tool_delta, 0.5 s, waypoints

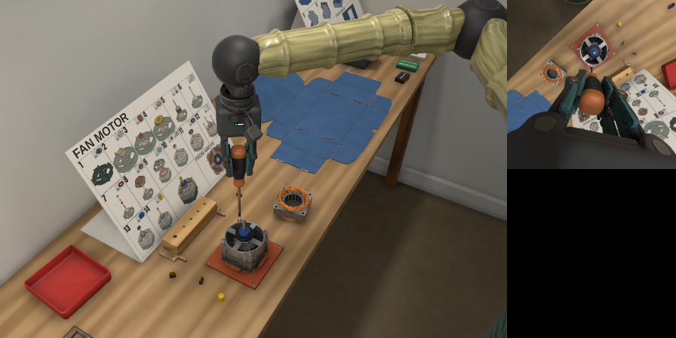R -27 669 752, -1 100 1, -99 0 -12, 27. Camera 921, 0 68 74, 100 0 0

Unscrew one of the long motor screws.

R501500499501500566473
